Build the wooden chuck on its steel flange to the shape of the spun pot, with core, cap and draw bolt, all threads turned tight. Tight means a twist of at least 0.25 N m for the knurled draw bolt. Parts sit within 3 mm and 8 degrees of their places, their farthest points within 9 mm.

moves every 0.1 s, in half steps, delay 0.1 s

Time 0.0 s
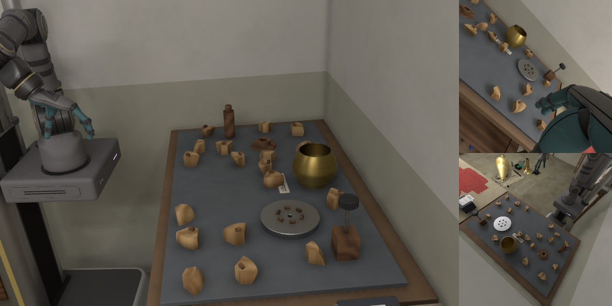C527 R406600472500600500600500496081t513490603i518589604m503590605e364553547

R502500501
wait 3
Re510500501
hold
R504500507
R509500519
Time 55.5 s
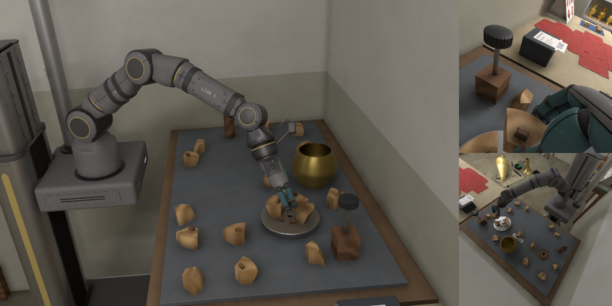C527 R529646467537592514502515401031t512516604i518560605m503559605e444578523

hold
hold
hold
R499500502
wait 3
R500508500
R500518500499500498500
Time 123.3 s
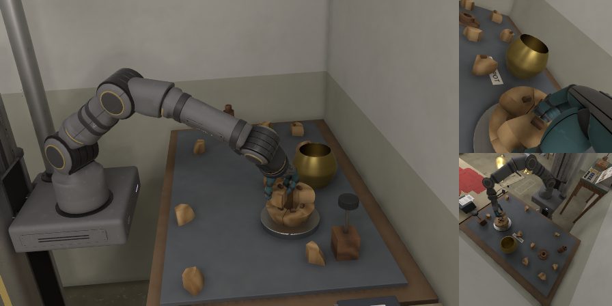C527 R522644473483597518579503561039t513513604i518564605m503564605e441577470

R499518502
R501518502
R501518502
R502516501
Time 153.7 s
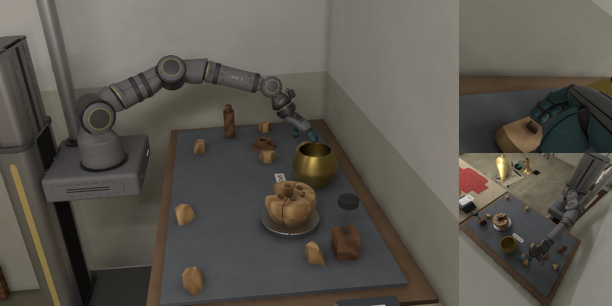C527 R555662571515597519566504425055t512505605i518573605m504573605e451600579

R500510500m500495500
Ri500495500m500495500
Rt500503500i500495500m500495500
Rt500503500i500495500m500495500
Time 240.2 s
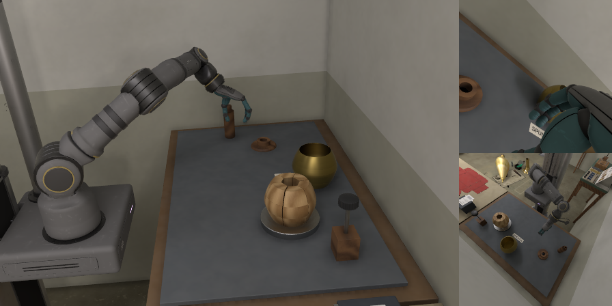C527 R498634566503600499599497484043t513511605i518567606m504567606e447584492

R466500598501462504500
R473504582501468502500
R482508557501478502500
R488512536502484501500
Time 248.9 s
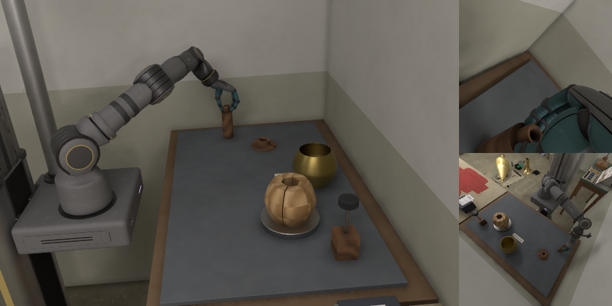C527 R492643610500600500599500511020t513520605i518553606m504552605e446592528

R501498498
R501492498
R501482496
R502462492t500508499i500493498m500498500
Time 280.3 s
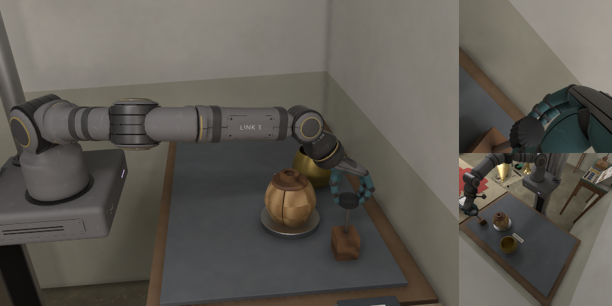C527 R558633447500600500600500506035t513515604i519561605m504562605e455578430

R498422499
R498404499
R497390503500498500500e497466512
R494386507500492500500
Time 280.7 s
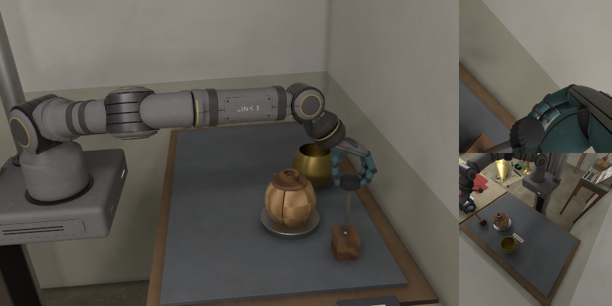C527 R558620447500600500600500506035t513515604i519561605m504562605e454573431

R490388514500484500500
R482396520500476500500
R476412526500468500500
R470430533500460500500
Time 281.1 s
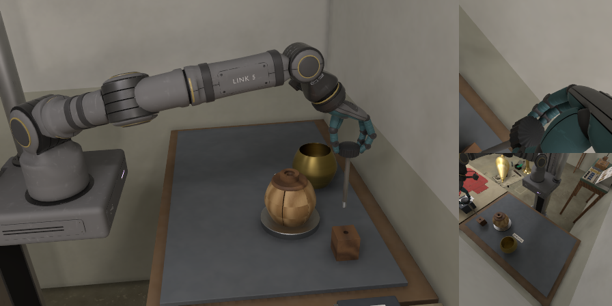C527 R556602449500600500599500516035t513515605i519561605m504562605e453567433

R469454535500456500500
R466472538500454500500
R466486538500454500500
R466494538500454500500
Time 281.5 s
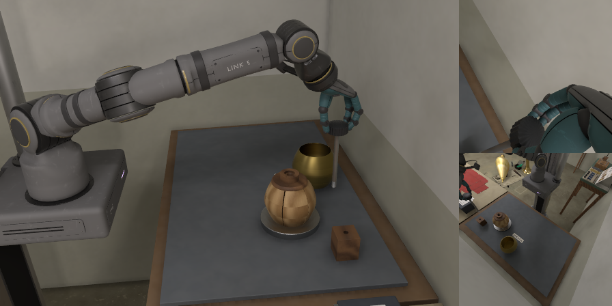C527 R550594455500600500592500540035t513515605i519561605m504562605e452564433

R466498538500452500500e501514490
R467500536500452500500e504516493
R467500536499452502500e504516499
R466498538499454502500e507512504
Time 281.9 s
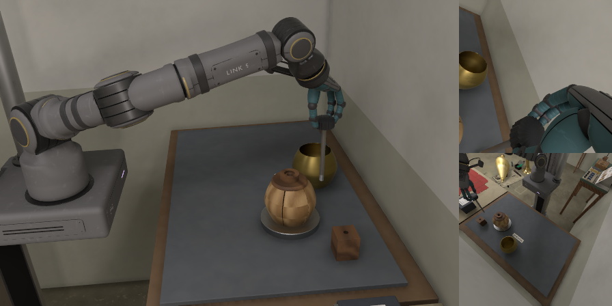C527 R545594461500600500579500561035t513515604i519561605m504562605e451566431

R466498538501454502500
R466498538502454501500t503527492i498482495
R466498538502454501500
R466500538500454500500
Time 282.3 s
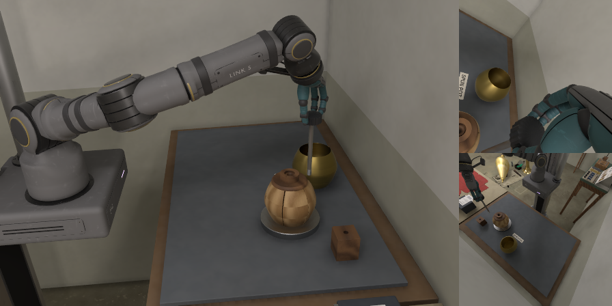C527 R540594468500600500559500581035t513515604i519561605m504562605e453568431

R466500538500454500500
R467498536500454500500
R470498533500460500500
R475498528500466500500
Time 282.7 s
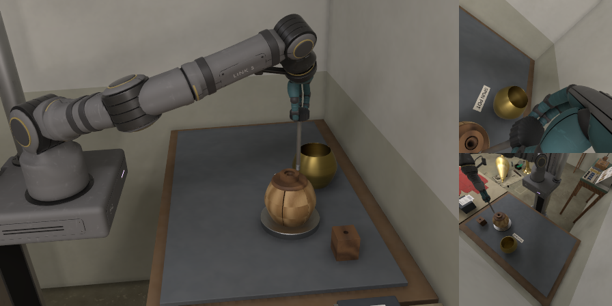C527 R533594475500600500532500595035t514515605i518562605m504562605e454569433

R482498520500474500500
R487500515499482502500
R493502509
R497504503
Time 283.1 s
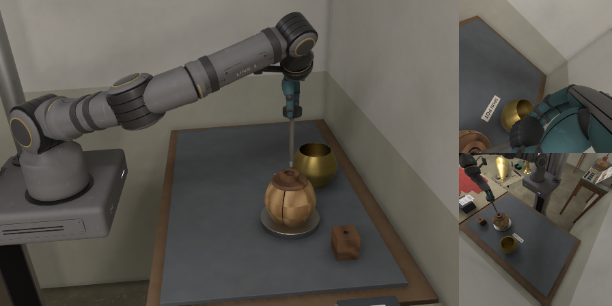C527 R530594479500600500518500598035t514515605i518562605m504562605e455569436

hold
hold
hold
R498506501499500498500
R495514503499500496500
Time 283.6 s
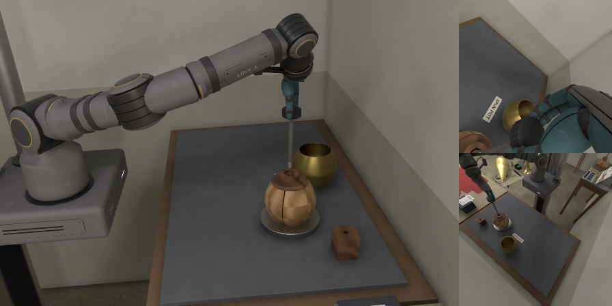C527 R530595479499600499517501599035t514515605i518562605m504562605e456570437

R495518503
R496518499
R498514499
R499514498
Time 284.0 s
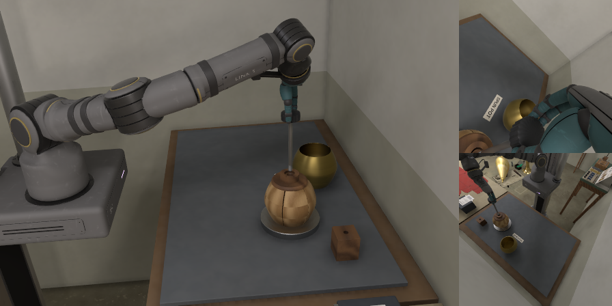C527 R530597479501600499517501599035t514515605i518562605m504562605e455571434

R500514500
R500514500
R500514500
R500512500
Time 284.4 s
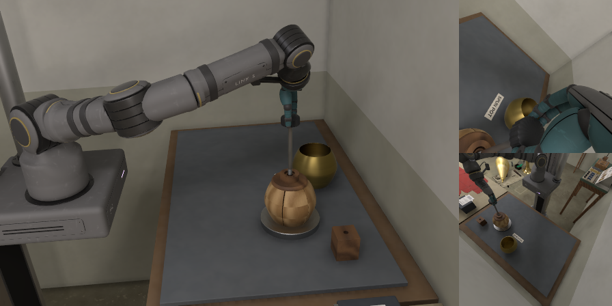C527 R530600479501600499517501599035t514515605i518562605m504562605e454572433

R498508499
hold
hold
R501498498
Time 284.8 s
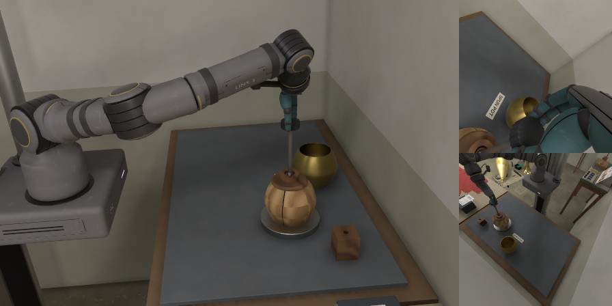C527 R530602479501600499517501599035t514515605i518562605m504562605e454572432

Rt501527492
hold
R500500500e504508501
R500504500
R500514500
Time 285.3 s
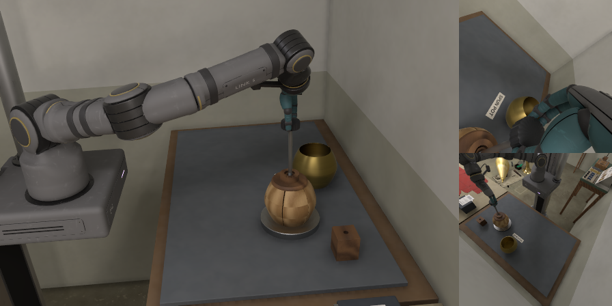C527 R530602479501600499517501599035t514515605i518561605m504562605e454573432

R498528499
R498546499
R498562499
R500574500
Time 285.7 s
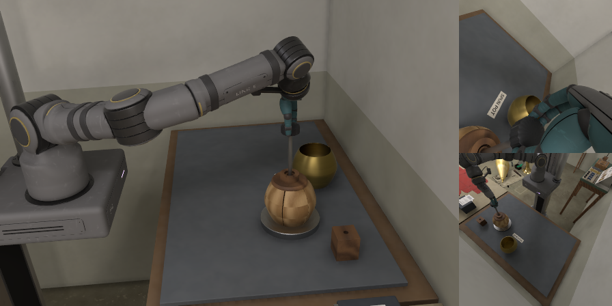C527 R530605479501600499517501599035t513515605i518561605m504562605e454575431

R500582500
R501582498
R500576500e500540492
R500564500
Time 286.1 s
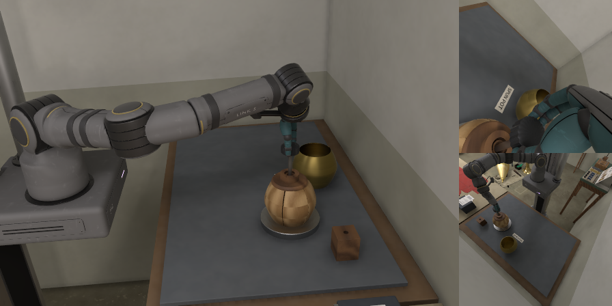C527 R530620479501600499517501599035t513515605i518561605m504562605e454581428

R500546500
R500530500
R498518499
R498514499
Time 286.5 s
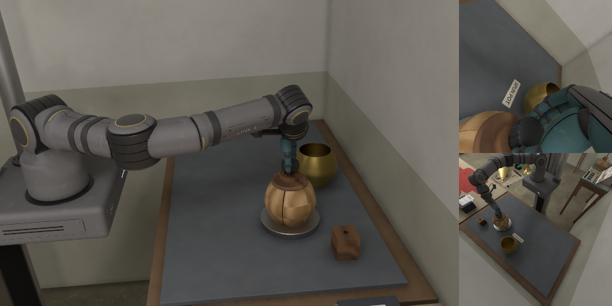C527 R530629479501600499517501599035t513515605i518561605m504562605e454586427

R501510498
R500508500
R500506500
hold
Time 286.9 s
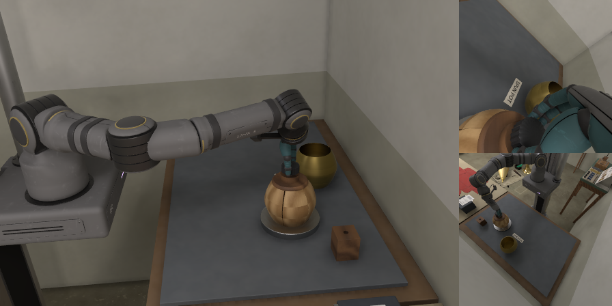C527 R530631479502600499517501599034t513515604i518561605m503562605e454586427

hold
R500506500500522500500t501524493i499486496m501490497
R502506501500550500500t500522494i499487497m501491497
R502506501498586499500t500520496i499489498m500492498e459466447
R504506499500610500500t501519496i499490498m500493498
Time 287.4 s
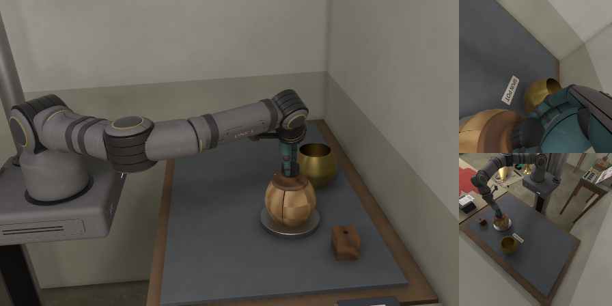C527 R530631479502600499523501597034t513514604i518560605m504562605e452585425

R504506499500624500500
R504508501502626501500t502518496i499491498e476346535
R502508499502628501500t502517497e489332584
R501506496502628501500
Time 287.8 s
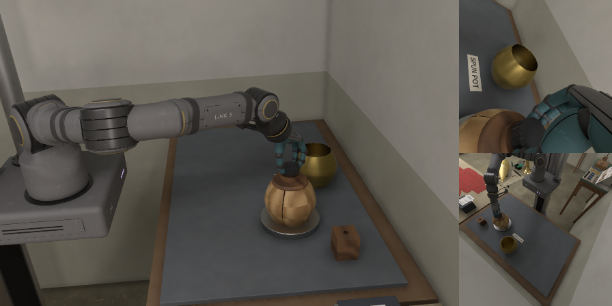C527 R530631480501600497575501566035t512514604i518560605m503562605e446570421

R502506494500630500500
R504506495500632500500
R504504495498634499500e536496593
R502504494498634499500
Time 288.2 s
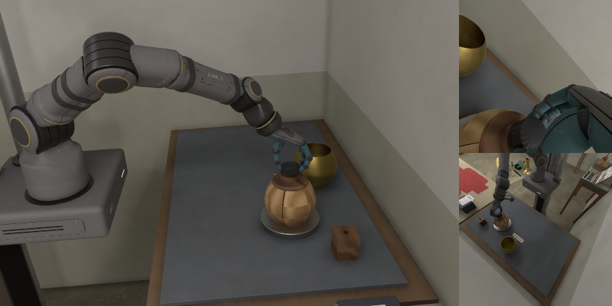C527 R531631480498600499599502489035t512515604i518561605m503563605e447551439

R500506494498634499500
R500506494498634499500e550562587
R498506493500636500500t502516497m500493499
R497506495500634500500t501514498i499492499m500494499
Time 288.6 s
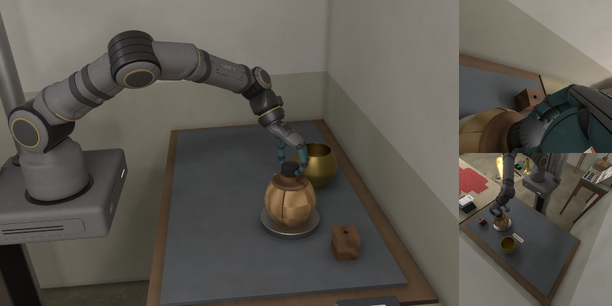C527 R531631479498600500563501422035t513514604i518561605m503562605e455556454

R495506495499618502500t500506500i499497500m500498500
R495506496499598502500t499500500i500501500m500501500
R494506498499564502500t500499500i500502500m500502500
Rt500499500i500502500m500502500
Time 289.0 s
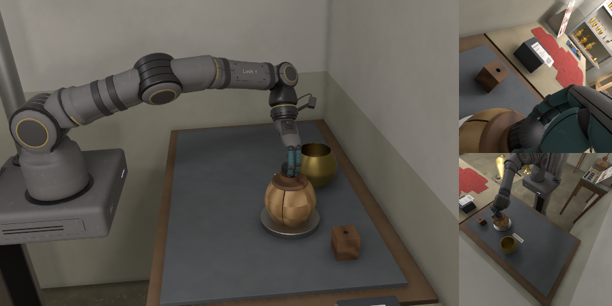C527 R531631478498600502498502400037t513513605i518561605m503563605e461571468

Rt500499500i500502500m500503500
Rt500496500i500505500m500505500
R500500500498482499500t500496500i500507500m500505500
R500498500498458499500t500497500i500505500e495450453
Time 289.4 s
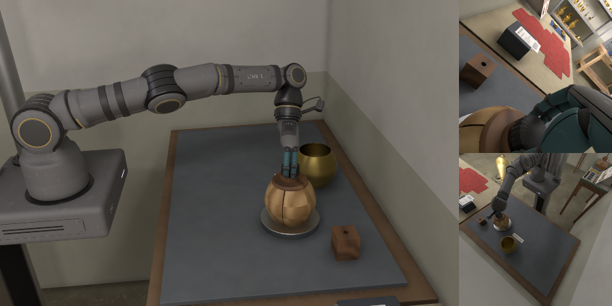C527 R531632478498600502483501401042t513511605i518565605m503566605e462577473

R502498501500424500500t500499500
R500496500501396498500
R500496500501378498500i499500500
R498498501500370500500m500501500e453412410
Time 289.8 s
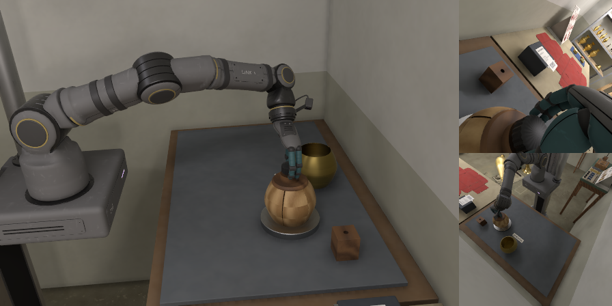C527 R531632479498600500519501402049t513508605i518570605m503569605e460566463

R495500503500370500500
R495500503502370501500e450450411
R495498503502370501500
R496500501502370501500e459488409
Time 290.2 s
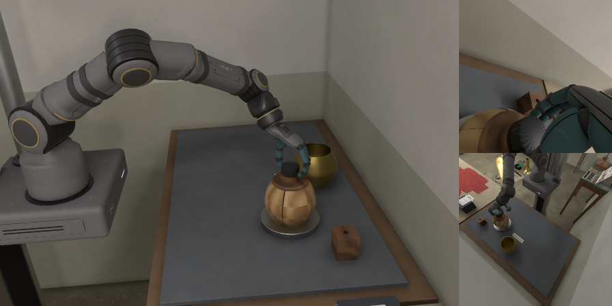C527 R531632479499600499582500442049t513508605i517570605m503570605e452552449

R497500503502372501500
R498500501502376501500e480546401
R500498500502380499500e491592391
R502496499502382499500
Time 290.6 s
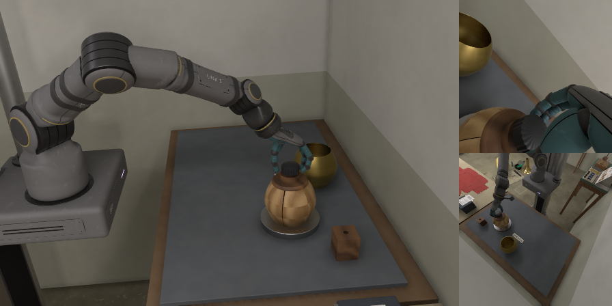C527 R530632480499600498599501514049t513508605i517570605m503570605e446552434

R503496497504380499500
R501498496504376501500
R499500498502372501500
R498500499502368501500e560588565
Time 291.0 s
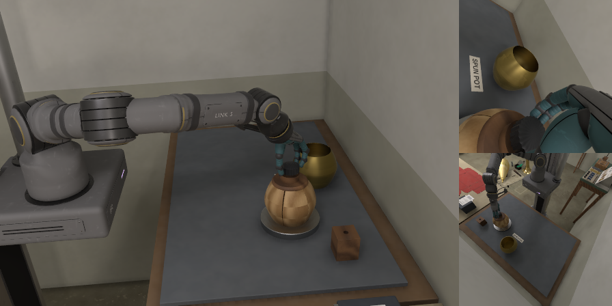C527 R530631479500600498574501568049t513508605i517570605m503570605e447574421

R498500499502376501500t500505500i500495500m500495500
R498500499502394501500
R498500499500422500500t500505500i500495500m500495500
R498500501498456499500t500504500i500495500m500495500
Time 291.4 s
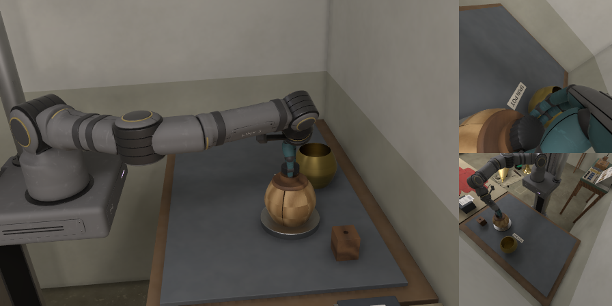C527 R530631479500600500501500600043t513511605i517566605m503567605e457585433

Rt500499500i500495500m500495500
R500498500498496499500i500495500m500495500
Rt499500500i501500500m501500500
Rt500508499i500497499m500500499
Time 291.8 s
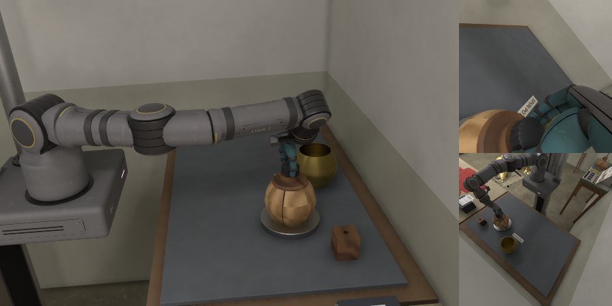C527 R530631479500600500482500598039t513511605i517562605m503562605e460586442

Rt500514498i500494499m500498499
R501500498500510500500t501517497i499491498m500495499
R500500500500532500500i500491498
R502498501500564500500t501516497i500489498m500494499e459496409
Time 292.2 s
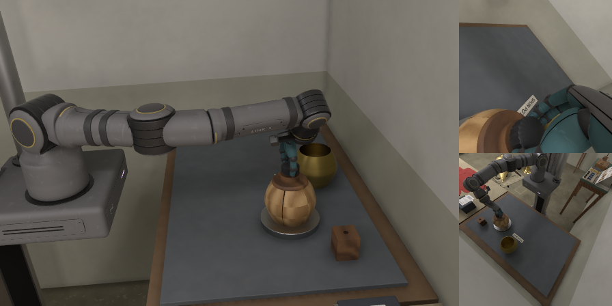C527 R530631479500600500483500599036t513513604i518562605m503562605e460586441

R502498501500594500500
R502498501501616498500
R502498501501628498500e438432420
R502498499502630499500
